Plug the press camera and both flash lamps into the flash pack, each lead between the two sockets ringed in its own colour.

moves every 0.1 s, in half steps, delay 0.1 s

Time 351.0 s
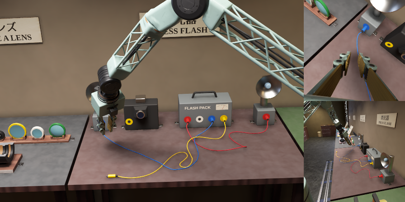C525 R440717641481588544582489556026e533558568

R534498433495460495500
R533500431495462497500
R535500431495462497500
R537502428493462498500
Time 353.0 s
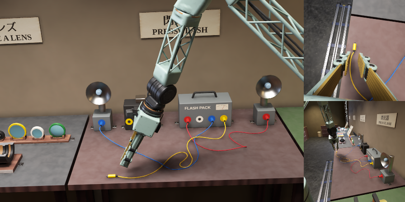C525 R464722587455589502503499600026e547541564

R465530499500498500500
R451542501500496500500
R451550503
R464548503
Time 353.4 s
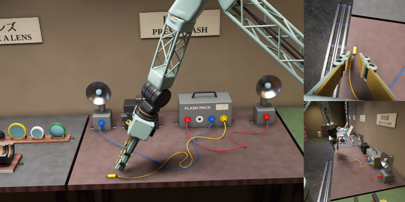C525 R456730587455589500501500600026e539549565

R478536502
R488526501
R494514502
R496506501
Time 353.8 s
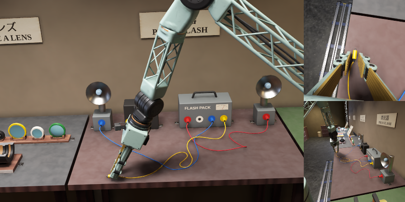C525 R452737587455589500501500600026e535555566

R498504501
hold
hold
R498504501500500500490
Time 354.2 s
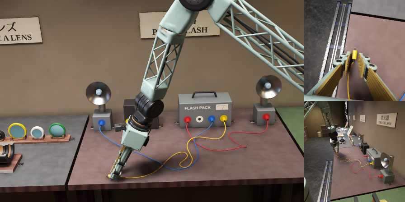C525 R452738587455589501501500600026e535555566

R498504501500500500490
R498504501500500500490
R498502501500500500488
hold
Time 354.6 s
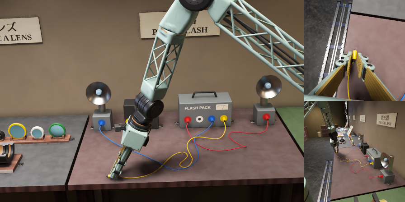C525 R452738587455589500501500600014e535555566

hold
hold
hold
R500496500501500502504
R501484502
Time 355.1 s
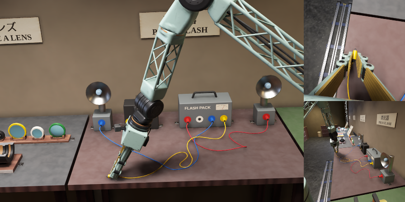C525 R451738587454589501501500600014e535555566

R501458510502504501500
R503438520502512499500
R508436539503524497500
R509448558505534495500
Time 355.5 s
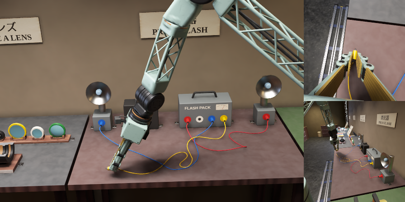C525 R452727591454589506510499600014e541547564

R510464568504538493500
R506472571506540492500
R505480573507540494500
R507484573505540495500
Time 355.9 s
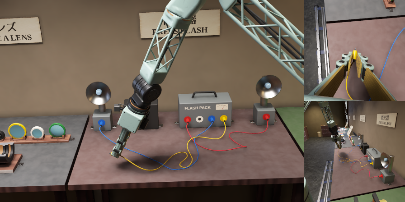C525 R455722605462590519537496593014e543544563

R500484577505540497500
R507494573505540495500
R506494575505540495500
R507496575505540497500
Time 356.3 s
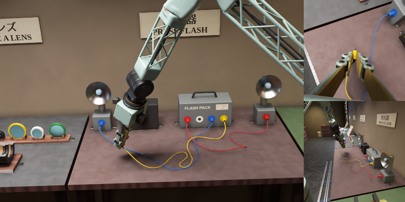C525 R456720620471591530561493579014e542547566

R507500575505542497500
R507504573505542497500
R506506571505540497500
R506506571506540498500
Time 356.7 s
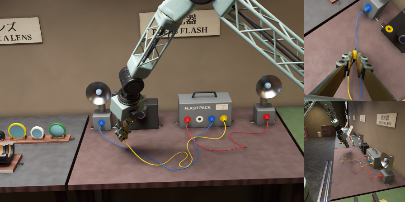C525 R458720635484591538581490558014e539552570

R508508570506540500500
R508510570506540500500
R508512568506540500500
R506516569504540501500
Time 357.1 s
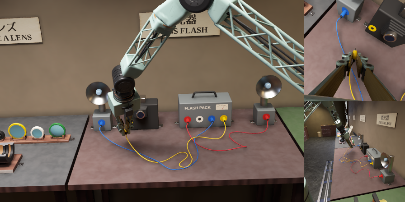C525 R460722652498590543595489528014e535560576

R506518569504540501500
R506518571507538502500
R504520569507530502500
R503520565505522505500
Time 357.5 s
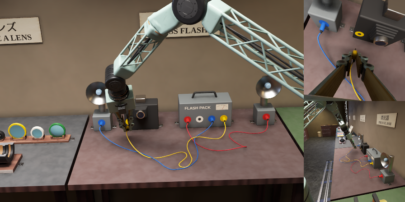C525 R460725665507590544599490504014e531572583

R503514549
R501508529
R501500510504500501500
hold
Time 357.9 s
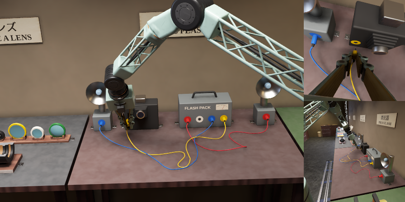C525 R461727672508589545600492499014e531576587

hold
hold
R498500507498500501490
R497498513
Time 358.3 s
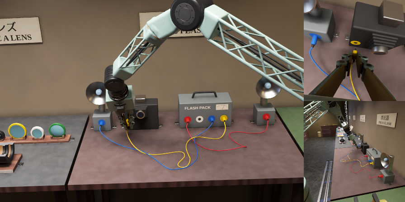C525 R460727672508589545600491499014e531576587

R498498517
R498498517
R498500517
R500502515502498499500
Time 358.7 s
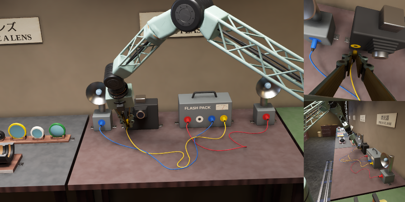C525 R460727676508589544600491499014e531578589

R501500512
R501498512
R500498515
R500500516
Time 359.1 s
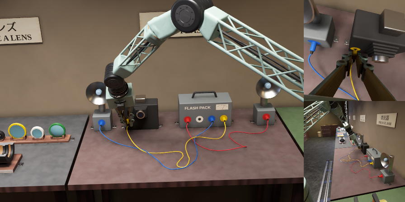C525 R460727678508589545600491499014e531579591

R500500516502500501500
R500500516
R500498515
hold
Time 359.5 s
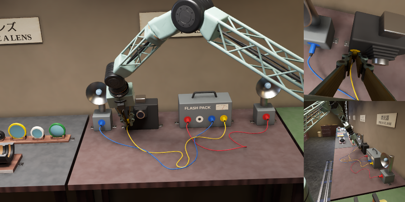C525 R460727679508589544600491500014e532579592

hold
R498500507
R497500503
R498500501502500499500
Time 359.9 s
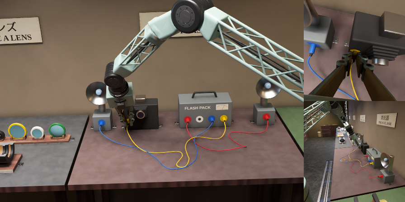C525 R460727679508589545600491499014e532579591

R500500500
R500500500
R500500500500500500510
R500498500500500500509
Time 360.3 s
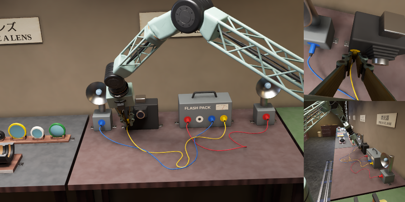C525 R460727679508589545600491499019e532579591

hold
hold
hold
hold
hold
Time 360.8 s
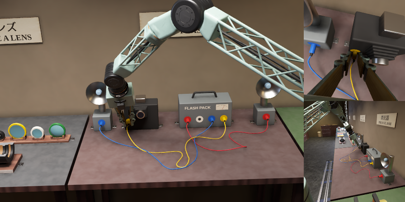C525 R460727679508589545600491499023e532579591

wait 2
R500498494
R500492485
R497476466
R496460447500500500540
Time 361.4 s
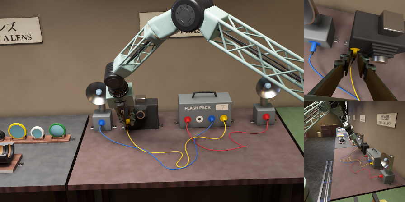C525 R460725676508589545600492499023e532576589

R496440431500500500540
R497422426498500499540
R499410426498502499540
R502410429498502499530
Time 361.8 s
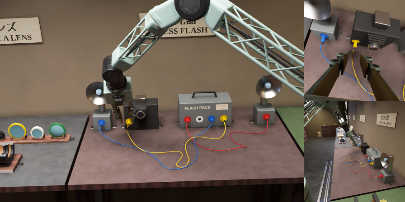C525 R459710661507589546600493500054e535562577

R502422437
R501436450
R499458467
R500476484
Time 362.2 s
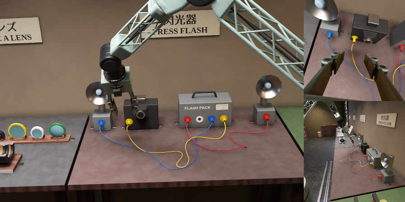C525 R460695650507589546600493500070e540551569

R498494494
R499500498
R500500500499500498500
hold
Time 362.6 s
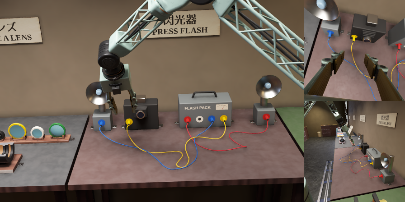C525 R460695649508589545600491499070e540551569

R500500500
hold
hold
hold
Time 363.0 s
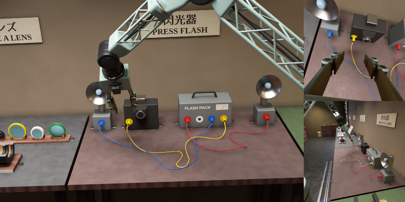C525 R460695649508589545600491499070e540551569

hold
hold
hold
hold
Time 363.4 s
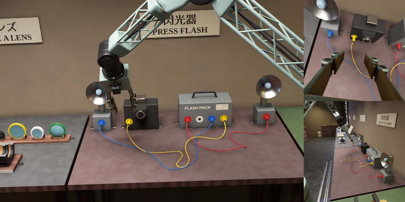C525 R460695649508589545600491499070e540551569

hold
hold
hold
hold
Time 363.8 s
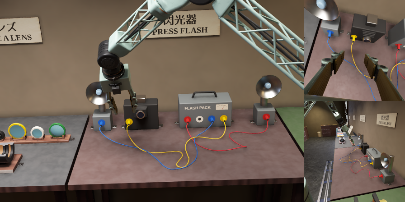C525 R460695649508589545600491499070e540551569

done
